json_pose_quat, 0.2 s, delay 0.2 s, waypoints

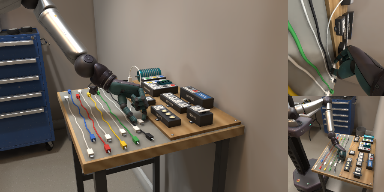R 549 -116 835, 6 -73 -68, 100 8 0, 8, tips 15 30 124, 15 63 125, 6 44 75, -10 40 66, -21 39 60. Base. Camera 265 -842 1190, 36 87 -34, 92 -39 -2
{"arm": {"position": [0.549, -0.116, 0.835], "rotation": [0.293, 0.621, 0.675, -0.270], "gripper": 0.008, "thumb": [0.015, 0.030, 0.124], "index": [0.015, 0.063, 0.125], "middle": [0.006, 0.044, 0.075], "ring": [-0.010, 0.040, 0.066], "little": [-0.021, 0.039, 0.060]}, "base": [0.000, 0.000, 0.000]}

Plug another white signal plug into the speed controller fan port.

{"arm": {"position": [0.549, -0.116, 0.831], "rotation": [0.294, 0.620, 0.674, -0.272], "thumb": [0.015, 0.031, 0.124], "index": [0.015, 0.063, 0.126], "middle": [0.006, 0.044, 0.074]}}
